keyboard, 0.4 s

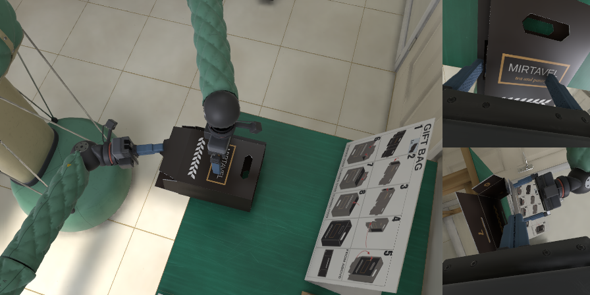R -216 1088 483, 100 -2 9, -2 -100 -6, 1. L -37 1079 467, -2 100 -8, -27 -8 -96, 110. Base. Camera 1969, -4 91 41, 100 4 0

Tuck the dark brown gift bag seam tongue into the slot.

R> r2 i1 x1
